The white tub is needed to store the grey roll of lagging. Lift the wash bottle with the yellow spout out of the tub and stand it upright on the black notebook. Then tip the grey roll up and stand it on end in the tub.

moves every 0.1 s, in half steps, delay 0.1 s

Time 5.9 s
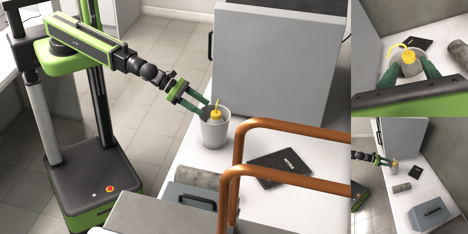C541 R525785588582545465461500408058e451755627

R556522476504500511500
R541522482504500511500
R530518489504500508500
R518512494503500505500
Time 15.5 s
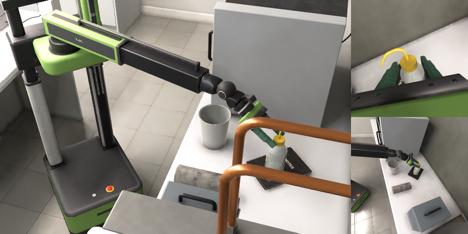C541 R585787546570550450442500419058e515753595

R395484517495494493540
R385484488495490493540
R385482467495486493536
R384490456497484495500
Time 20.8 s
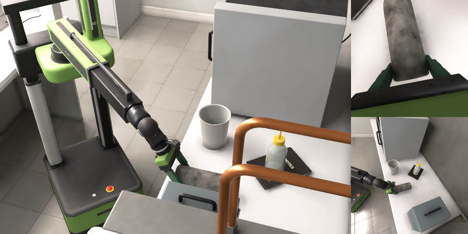C541 R501822530549586484469500405078e454765562

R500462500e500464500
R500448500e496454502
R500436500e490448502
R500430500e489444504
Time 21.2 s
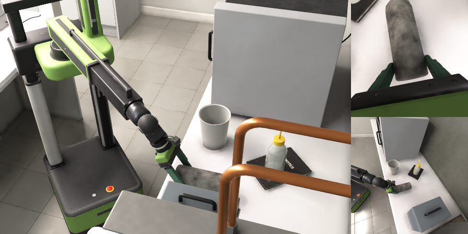C541 R501816530549586484469500405079e454757562

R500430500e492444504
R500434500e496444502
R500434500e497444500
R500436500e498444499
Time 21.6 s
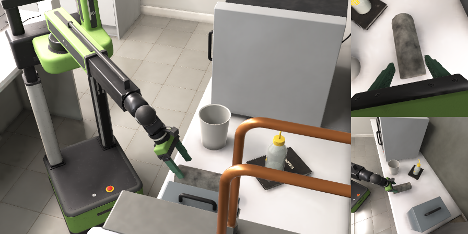C541 R501806530550585484469500405079e453750562

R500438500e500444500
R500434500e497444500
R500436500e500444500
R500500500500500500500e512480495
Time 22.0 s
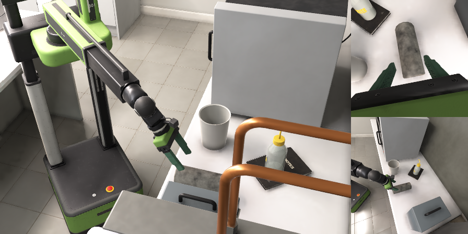C541 R501795530551585484469500405060e453737562

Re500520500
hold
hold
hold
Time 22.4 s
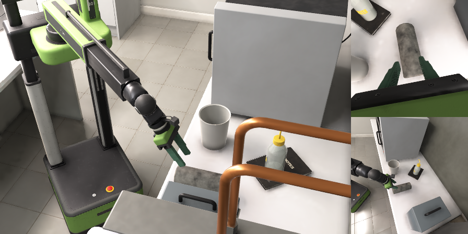C541 R501797530550585484469500405050e454739562

R500498500500500500540
R501502498500500503540
R500506497501502506540
R498506499501502506540
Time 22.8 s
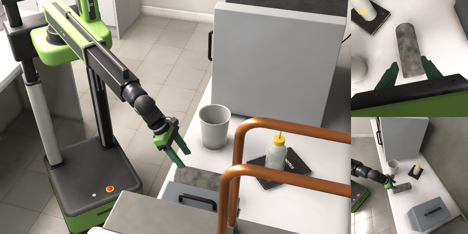C541 R501797530550585484469500405067e454740562

R498502499500500503529
R500500500
hold
hold
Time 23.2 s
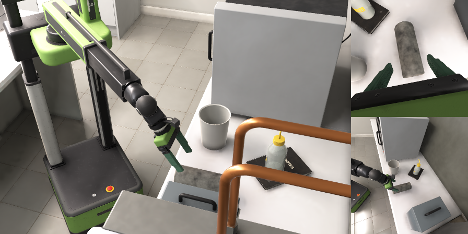C541 R501797530548586484468500405096e454740562

hold
hold
R500504500
R500516500e500514500
R500532500e500532500
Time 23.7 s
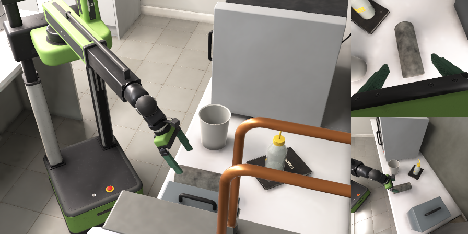C541 R501798530548586484468500405110e455740562

R500550500e504546498
R500564500e508554496
R500570500e508556496
R500566500e507556498
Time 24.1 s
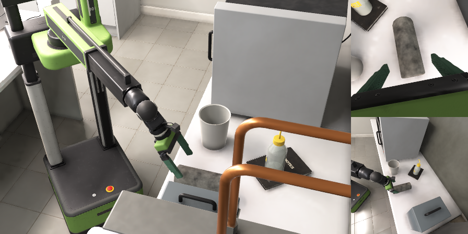C541 R501804530548586484468500405110e455747562

R500566500e504556498
R500562500e501556498
R500562500e500556500
R500554500e496556502
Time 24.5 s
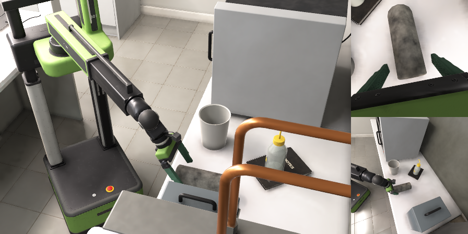C541 R501815530547587484468500405110e455757561

R500540500e493544502
hold
hold
hold
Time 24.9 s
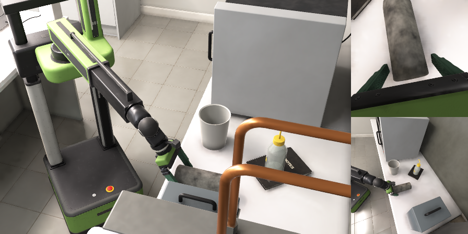C541 R501823530548586484468500405110e455765562

R498500499500500500460
R500500500500500500460
R500500500500500500460
R500500500500500500461
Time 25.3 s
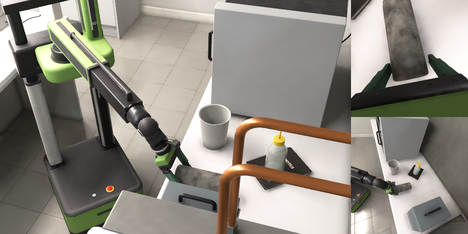C541 R501822530548586484468500405082e455765562

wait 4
R500498500
R500492500e500492500
R500480500e500480500
R500466500e500466500
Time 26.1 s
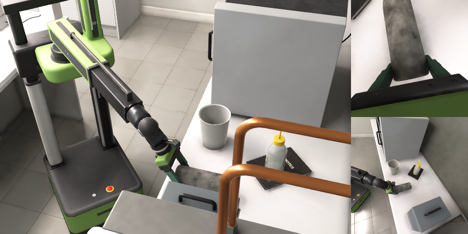C541 R500822530548586484468500405078e455764562

R500450500e496456502
R500438500e492448504
R500426500e488444505
R500428500e488444505
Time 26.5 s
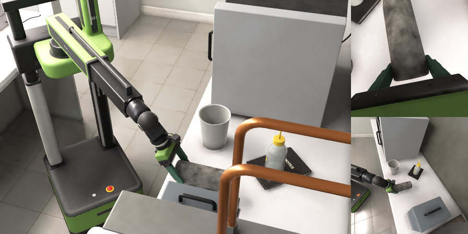C541 R501814530548586484468500405078e455758562

R500428500500500500500e491444505
R500432500e496444502
R500434500e496444502
R499432502e496444502
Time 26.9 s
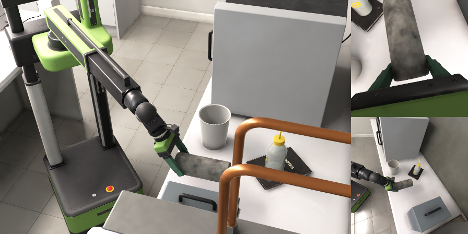C541 R501802530550585483468500405078e454745562

R499434502e496444502
R500434500e496444502
R500432500e496444502
R500434500e497444500
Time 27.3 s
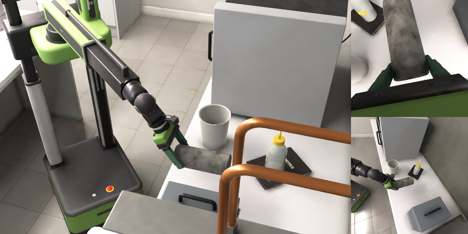C541 R501793530550585483468500405078e454738562

R500434500e496444502
R500434500e499444502
R500434500e499444502
R500434500e496444502
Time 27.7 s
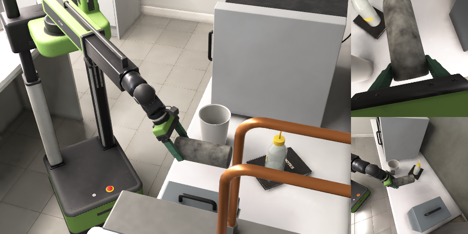C541 R501784530549585483468500405078e454728562

R499436502e499444502
R499442502e503444500
R500452500e504450498
R500466500e504466498
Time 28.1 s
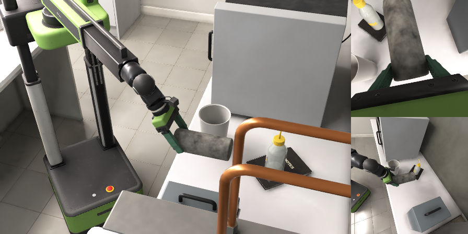C541 R501773530548586484468500405078e454715562

hold
hold
hold
R500498500500502497500
R506494502502508494500
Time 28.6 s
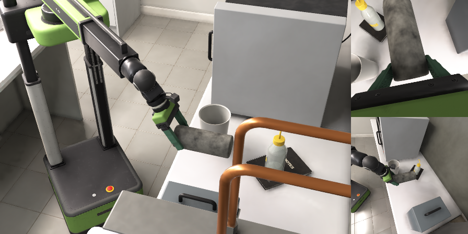C541 R501771530548586484468500405078e455713562

R513490503506514489500
R523484506512524482500
R531478510518532476500
R541470516523540469500
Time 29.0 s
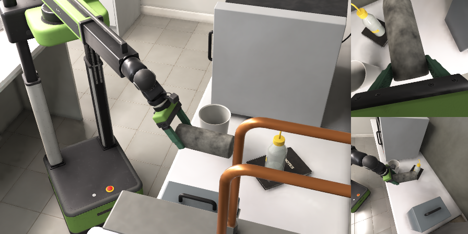C541 R503770531551584483459507409078e455713563

R547464521529546465500
R552460528535550461500
R551458532537550461500
R549458538539548459500
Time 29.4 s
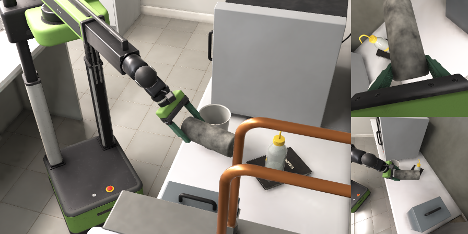C541 R511764534562576481439532427078e455713567

R547456541540546461500
R544456544543544460500
R544456547546542463500
R542456550549540463500
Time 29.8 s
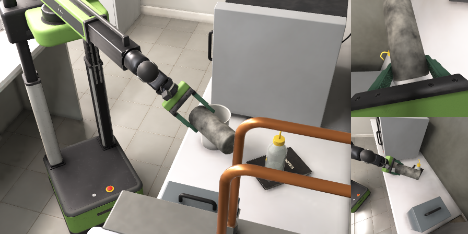C541 R521757542574564480434565462078e456714576

R539456550551538464500
R535458555552536465500
R534460556554534466500
R531462560555534468500
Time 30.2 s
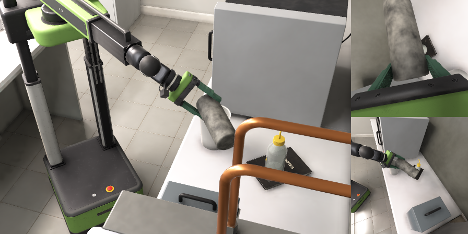C541 R527750552582554481445583501078e457714584

R528464560555532471500
R526468560559532473500
R523472560560530474500
R520478561560530477500
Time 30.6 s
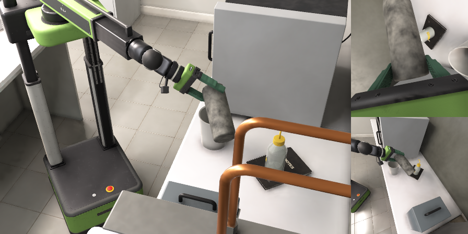C541 R532745562586547482463583541078e458713593

R517484561562530478500
R514490561564528483500
R510494557565528484500
R509498555564528488500
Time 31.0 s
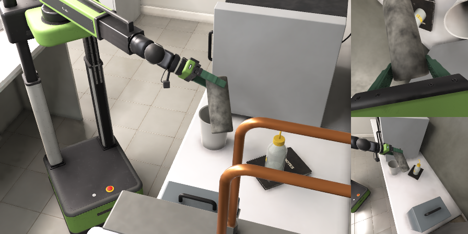C541 R534743571588544484479567571078e458714599

R506500552564530491500
R503506549565530494500
R500510547563530495500
R498514540557526497500
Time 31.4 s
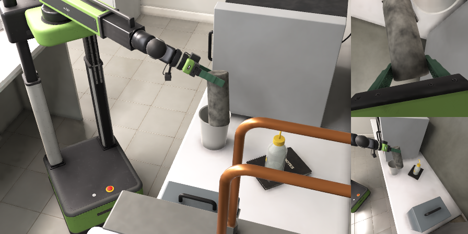C541 R535744581588546486499529596078e459713608

R496514533550524500500
R495512525538518501500
R496510517528514500500
R498506509516508500500
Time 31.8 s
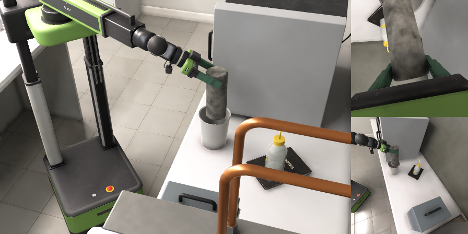C541 R535747586586550488511504599078e459713611

R497502503507504501500
hold
hold
hold
R499508502502500504500
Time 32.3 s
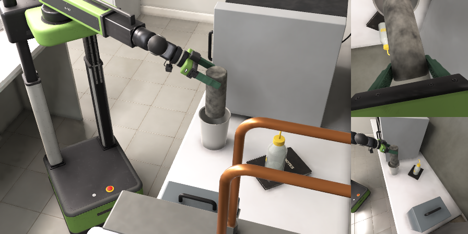C541 R535747586586550488513500599078e459713611

R497518500502500510500
R497524500503500513500
R496522502503502513500
R497514500
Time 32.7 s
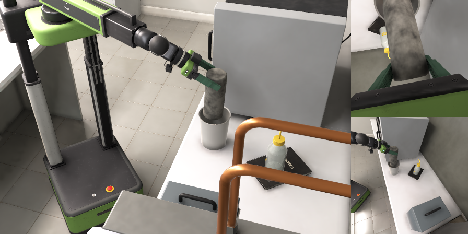C541 R534750587583555489513500599078e460713611

hold
R497502500
hold
hold
R500500500
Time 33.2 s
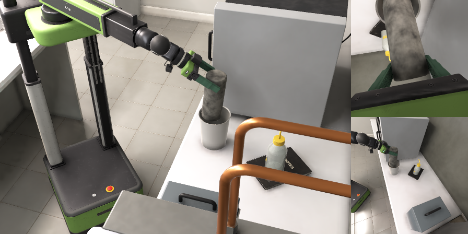C541 R534751587581557489514500599078e461713611

R500506500e501508498
R500518500e501520498
R500534500e498536499
R500550500e501546498
R500564500e504554498
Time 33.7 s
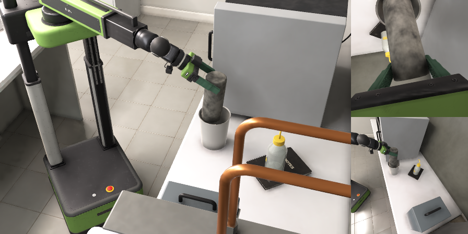C541 R534755587581557489514500599078e461718611

R500568500e505556497
R499568502e504556498
R497562500e501556498
R497560500e501556498
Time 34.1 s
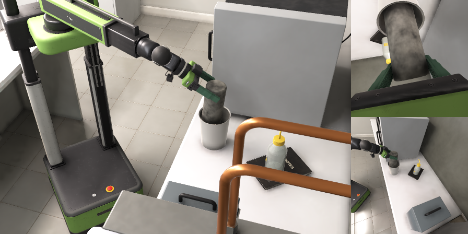C541 R534766587580558489514500599078e462728611

R498560499e501556498
R500560500e501556498
R500560500e501556498
R500560500e501556498
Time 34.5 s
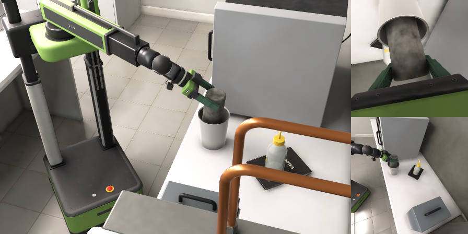C541 R534775587581558489514500599078e462736611

R500556500e498556499
R499548502e496556499
R497534500e496540499
hold
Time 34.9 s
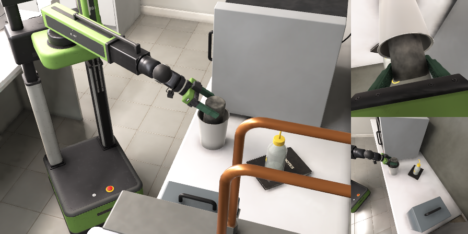C541 R534785587581557489514500599078e461748611

hold
hold
R503502500500500500522
hold
